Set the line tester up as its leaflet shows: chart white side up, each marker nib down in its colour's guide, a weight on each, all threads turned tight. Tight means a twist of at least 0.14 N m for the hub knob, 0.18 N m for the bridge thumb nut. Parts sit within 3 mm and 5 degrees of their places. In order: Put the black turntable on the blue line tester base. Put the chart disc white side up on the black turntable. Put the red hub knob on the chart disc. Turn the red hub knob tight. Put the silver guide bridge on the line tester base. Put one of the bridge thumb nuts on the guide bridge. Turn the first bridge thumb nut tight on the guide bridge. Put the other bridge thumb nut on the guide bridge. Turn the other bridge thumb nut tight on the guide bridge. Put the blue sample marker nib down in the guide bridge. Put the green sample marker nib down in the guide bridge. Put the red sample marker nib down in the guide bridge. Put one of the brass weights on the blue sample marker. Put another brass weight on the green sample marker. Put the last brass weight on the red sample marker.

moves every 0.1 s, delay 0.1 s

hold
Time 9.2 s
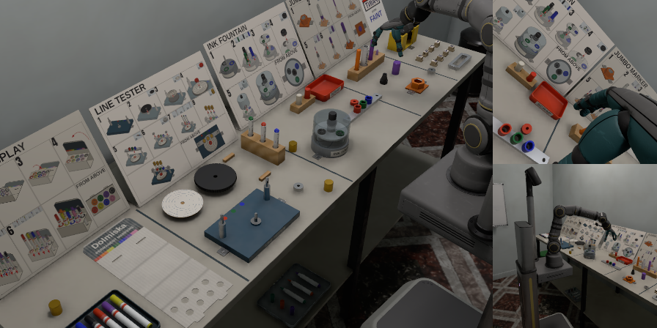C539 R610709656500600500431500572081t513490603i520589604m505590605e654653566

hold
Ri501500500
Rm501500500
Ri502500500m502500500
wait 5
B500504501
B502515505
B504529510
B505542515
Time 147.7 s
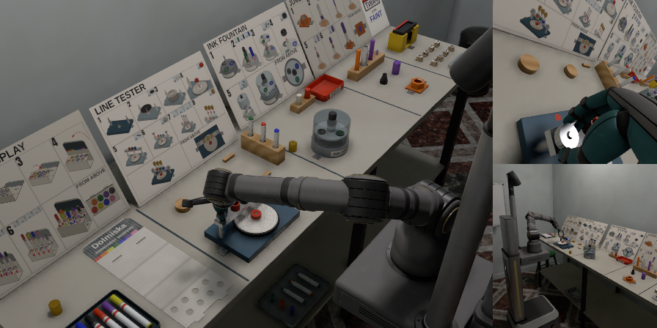C539 R485747508500600500507500600025t506521604i521557606m505559606e556682451

Rt500498500i500502500m500501500
Rt503500501m500499500
R500500501500491500500t505501501i499500500
R500500502500471500500t505501501i499500500
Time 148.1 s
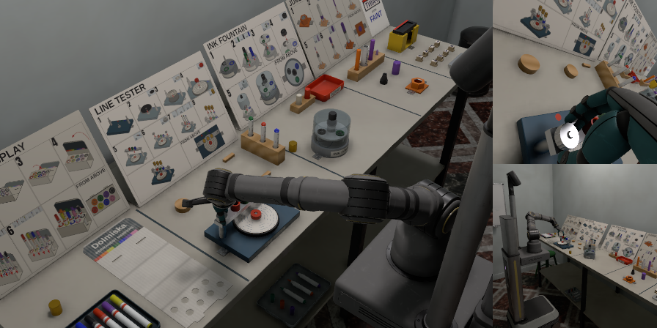C539 R485747508500600500507500600030t507518604i521560605m505561606e556682451

R500499501500452500500
R501500501499441500500t502500500
R501499500500447500500
R501499500500467500500t501500500
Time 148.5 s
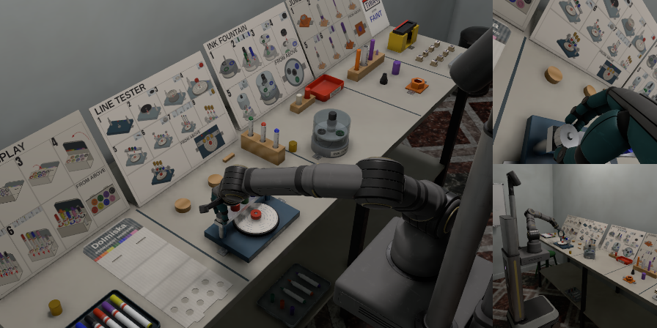C539 R484747508500600500461500592029t511519604i520560605m505560605e563672454

hold
R500499501500497501500
R500500501t501505500i500495500m500494500
hold
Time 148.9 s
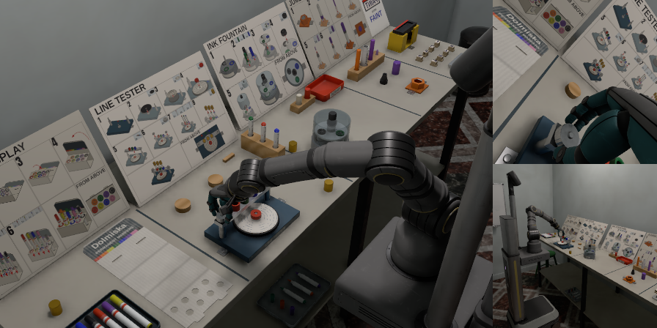C539 R485747508500600500436500577029t512519604i520560605m505560605e567665461

Ri500495500
Rt500501500i500499500m500499499
Rt501511498i499495499m500494498
Rt502521493i498490497m499489495
Rt503529488i498486495m499485493
hold
R500499502500505500500t504528489i498485495m500485494
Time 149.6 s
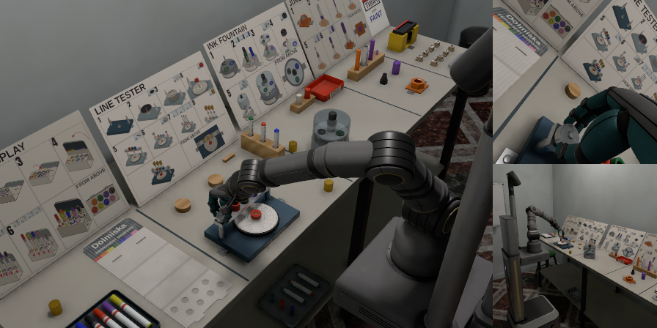C539 R484747508500600500436500577020t512523604i520555605m505556605e567665460

R500499502500515500500
R500500501500524500500
R500500501500530500500
R501500501500531500500
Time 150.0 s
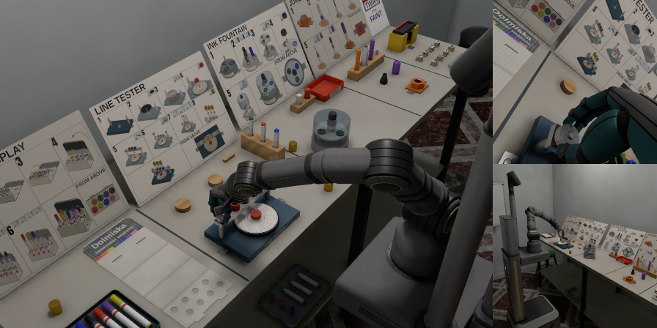C539 R484747508500600500448500585019t510523604i521554605m506556605e565668457

R501500502500532500500t509529488i497487495m498484493
R502500502500532500500
R502499501500532500500t513528489e480527494
R500499500500526500500
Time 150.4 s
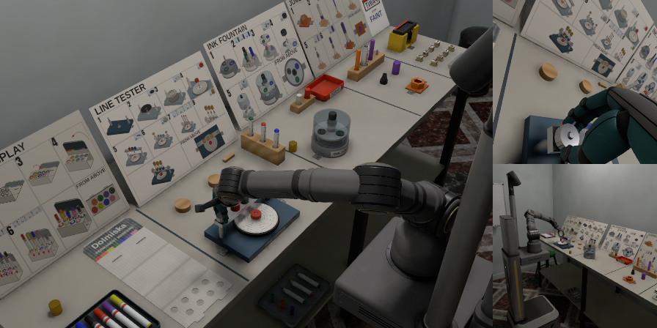C539 R485747508500600500483500599018t506524604i521553605m505554605e560677451

R500499500500516499500t516528488
hold
hold
R501500501499501500500
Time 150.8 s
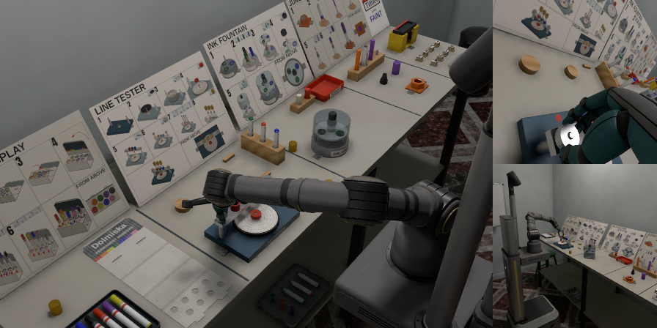C539 R484747508500600501506499600018t507524604i521554605m505555605e555683450

hold
Rt515528488i496486495
Rt509517496i498492498m500491497
Rt501502500i500499500m500499500
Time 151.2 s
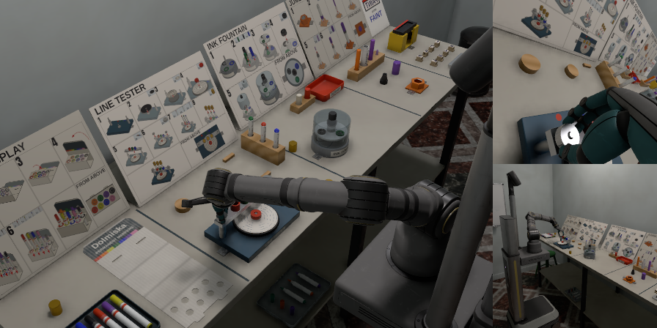C539 R484747508500600500507500600018t508524604i521554605m505555605e555683451

Rt499499500i500501500m500501500
Ri500502500m500501500
Rt500499500i500502500m500502500
Rt501498500i500502500m500502500
Rt501496499i500503499m500504499
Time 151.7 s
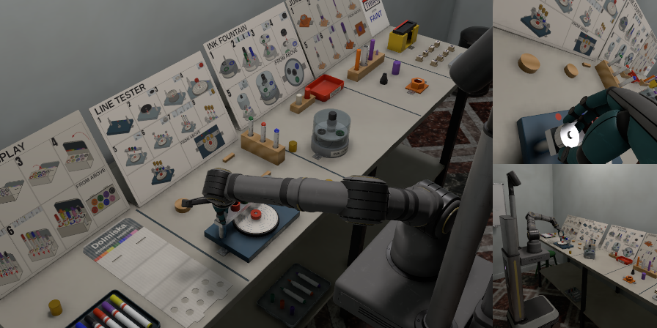C539 R485747508500600500507500600024t507521604i522557605m505558606e555683451

Rm500502499
Rt501498500i499501500
Rt503500501m500499500
R500499501500490500500t504501501i499500501
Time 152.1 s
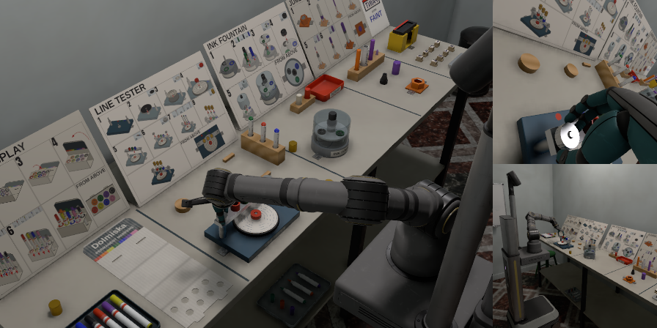C539 R485747508500600500507500600029t508518603i522559605m505560605e555683451

R500499501500470500500i499500500m501499500
R501499501500452500500
R501499501500441500500t501500500
R501500500500448501500t501500500
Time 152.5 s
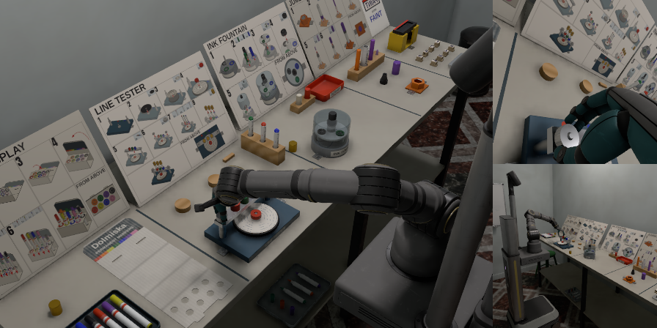C539 R484747509501600500470500595028t512519604i520559605m506559605e560676451

R501499501500467501500
R500499500
hold
Rt500505500i500496500m500495500
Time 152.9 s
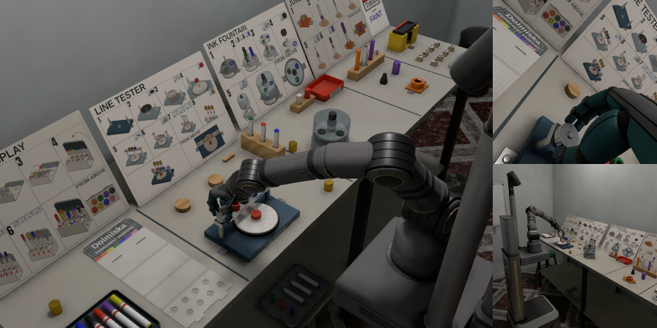C539 R484747508500600500436500577028t512519604i520559605m506559605e567666460

hold
Ri500496500m500495500
Rt500499500i500496500m500501500
Rt501505499i499498500m500497499
R501500501t502517495i499494498m499492497
Rt502523493i498491497m499489496
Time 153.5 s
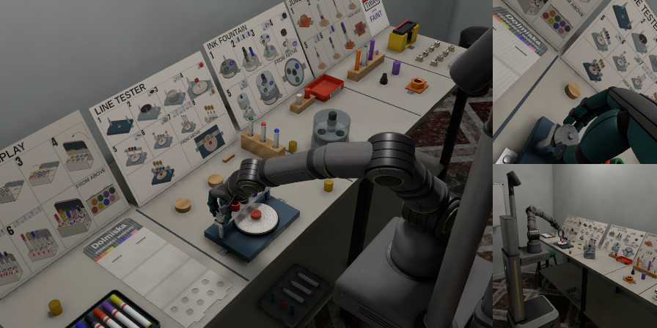C539 R484747508500600500436500577023t512520605i520555605m506557606e567666460

Rt502521493
R501500502500505500500i498491497m500489496
R501500502500515500500
R500500502500524500500t502521493i499490497
